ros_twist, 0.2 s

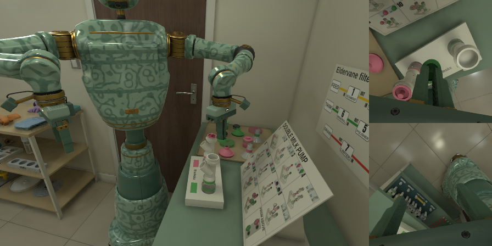R 420 -197 1091, 1 1 -100, -87 -50 -1, 80. L 410 316 1041, 2 7 -100, 40 -91 -6, 8. Base. Camera 976 12 1366, -88 25 -40, 27 96 0

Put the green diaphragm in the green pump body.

right_twist: {linear: {x: 0.000, y: 0.000, z: 0.000}, angular: {x: 0.00, y: 0.00, z: 0.00}}
right_gripper: {position: 0.080}
left_twist: {linear: {x: 0.162, y: -0.163, z: -0.017}, angular: {x: -0.23, y: 0.12, z: -0.12}}
left_gripper: {position: 0.007}
cmd_vel: {linear: {x: 0.000, y: 0.000}, angular: {z: 0.00}}
